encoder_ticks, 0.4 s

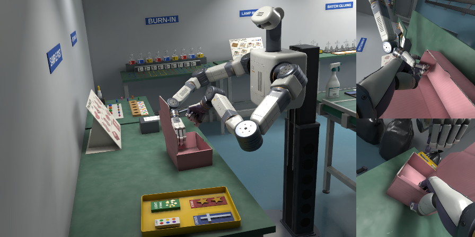R joints 66 48 -89 90 125 -47 -76, 503 -117 839, -1 24 -97, -3 97 24, 18, tips 15 32 123, 21 65 125, 4 66 125, -13 67 121, -28 65 109. L joints 54 28 -68 124 38 -72 -14, 467 -24 953, 56 7 -83, -5 100 5, 0, tips 35 -65 102, 20 -42 64, 5 -40 64, -10 -37 59, -22 -37 55. Torso joints 702. Base. Camera 815 1592 1544, -16 -94 -31, -98 19 -7
2795,2592,1033,3067,3473,1516,1183,18,15,32,123,21,65,125,4,66,125,-13,67,121,-28,65,109,2666,2367,1279,3462,2483,1230,1886,0,35,-65,102,20,-42,64,5,-40,64,-10,-37,59,-22,-37,55,702,0,0,2048

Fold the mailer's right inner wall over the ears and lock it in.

2792,2592,1035,3064,3476,1516,1179,4,16,44,119,20,53,121,4,62,123,-13,67,121,-28,65,109,2631,2233,1151,3417,2155,1210,1908,0,35,-65,101,20,-42,63,5,-40,64,-10,-38,59,-21,-37,55,702,0,0,2048
